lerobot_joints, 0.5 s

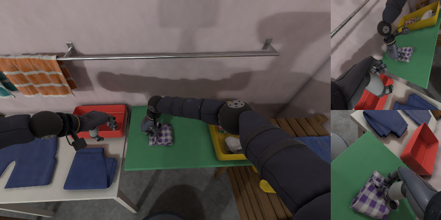R joints 69 -2 -105 52 88 -54 -38, 535 53 848, 6 -40 -92, -3 92 -40, 0, tips 16 43 122, 21 57 125, 4 57 125, -12 51 122, -28 54 109. L joints 97 74 -123 128 48 -30 37, 439 228 1013, 7 -5 -100, -80 60 -9, 43, tips 15 -18 124, 21 -76 125, 4 -76 125, -13 -76 122, -28 -79 109. Torso joints 819. Base. Head 0 50. Camera 127 0 1526, 64 0 -77, 0 -100 0
{"right_j1.pos": 68.9, "right_j2.pos": -1.9, "right_j3.pos": -104.8, "right_j4.pos": 51.9, "right_j5.pos": 87.6, "right_j6.pos": -53.9, "right_j7.pos": -38.1, "right_grip.pos": 0, "right_thumb_x.pos": 15.8, "right_thumb_y.pos": 42.6, "right_thumb_z.pos": 122.3, "right_index_x.pos": 21.1, "right_index_y.pos": 56.7, "right_index_z.pos": 125.3, "right_middle_x.pos": 3.8, "right_middle_y.pos": 56.9, "right_middle_z.pos": 125.0, "right_ring_x.pos": -12.2, "right_ring_y.pos": 51.2, "right_ring_z.pos": 121.5, "right_little_x.pos": -27.9, "right_little_y.pos": 53.5, "right_little_z.pos": 109.0, "left_j1.pos": 96.6, "left_j2.pos": 74.3, "left_j3.pos": -123.4, "left_j4.pos": 127.8, "left_j5.pos": 47.9, "left_j6.pos": -30.1, "left_j7.pos": 37.4, "left_grip.pos": 45, "left_thumb_x.pos": 14.6, "left_thumb_y.pos": -17.6, "left_thumb_z.pos": 124.2, "left_index_x.pos": 21.1, "left_index_y.pos": -75.8, "left_index_z.pos": 125.3, "left_middle_x.pos": 3.9, "left_middle_y.pos": -76.3, "left_middle_z.pos": 125.2, "left_ring_x.pos": -12.8, "left_ring_y.pos": -76.1, "left_ring_z.pos": 122.0, "left_little_x.pos": -27.6, "left_little_y.pos": -78.7, "left_little_z.pos": 109.5, "t1.pos": 819.4, "forward.pos": 0.0, "left.pos": 0.0, "turn_left.pos": 0.0, "pan.pos": 0.0, "tilt.pos": 50.1}

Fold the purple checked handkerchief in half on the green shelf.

{"right_j1.pos": 67.2, "right_j2.pos": -1.5, "right_j3.pos": -101.4, "right_j4.pos": 52.7, "right_j5.pos": 84.3, "right_j6.pos": -53.9, "right_j7.pos": -37.7, "right_grip.pos": 0, "right_thumb_x.pos": 17.0, "right_thumb_y.pos": 53.0, "right_thumb_z.pos": 118.1, "right_index_x.pos": 20.4, "right_index_y.pos": 46.9, "right_index_z.pos": 121.4, "right_middle_x.pos": 4.1, "right_middle_y.pos": 52.5, "right_middle_z.pos": 123.1, "right_ring_x.pos": -12.1, "right_ring_y.pos": 51.9, "right_ring_z.pos": 121.5, "right_little_x.pos": -28.0, "right_little_y.pos": 53.4, "right_little_z.pos": 109.0, "left_j1.pos": 96.4, "left_j2.pos": 74.2, "left_j3.pos": -123.4, "left_j4.pos": 127.7, "left_j5.pos": 47.6, "left_j6.pos": -30.0, "left_j7.pos": 37.7, "left_grip.pos": 45, "left_thumb_x.pos": 14.7, "left_thumb_y.pos": -18.1, "left_thumb_z.pos": 124.2, "left_index_x.pos": 21.1, "left_index_y.pos": -75.7, "left_index_z.pos": 125.2, "left_middle_x.pos": 4.0, "left_middle_y.pos": -75.9, "left_middle_z.pos": 125.1, "left_ring_x.pos": -12.8, "left_ring_y.pos": -76.0, "left_ring_z.pos": 122.0, "left_little_x.pos": -27.6, "left_little_y.pos": -78.6, "left_little_z.pos": 109.5, "t1.pos": 820.5, "forward.pos": 0.0, "left.pos": 0.0, "turn_left.pos": 0.0, "pan.pos": 0.1, "tilt.pos": 50.1}
